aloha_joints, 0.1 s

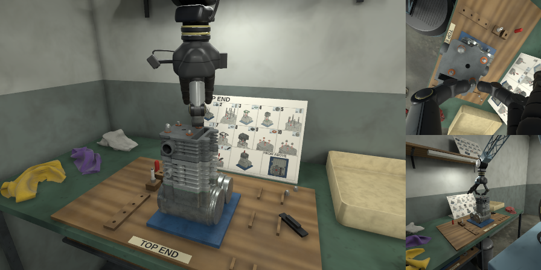R joints 46 19 37 105 -10 56 -35, 655 -146 286, 8 4 -100, 86 50 9, 14, tips 0 -20 158, 30 125 157, 0 17 160, -30 125 157. Torso joints 455. Base. Camera 204 -407 442, 82 45 -35, 48 -88 -1
[0.796, 0.333, 0.646, 1.838, -0.177, 0.972, -0.611, 0.09, 0.000, -0.020, 0.158, 0.030, 0.125, 0.157, 0.000, 0.017, 0.160, -0.030, 0.125, 0.157, 0.455, 0.000, 0.000, 0.000]

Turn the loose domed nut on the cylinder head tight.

[0.861, 0.364, 0.726, 1.820, -0.197, 1.006, -0.978, 0.09, 0.000, -0.020, 0.158, 0.030, 0.125, 0.157, 0.000, 0.017, 0.160, -0.030, 0.125, 0.157, 0.455, 0.000, 0.000, 0.000]
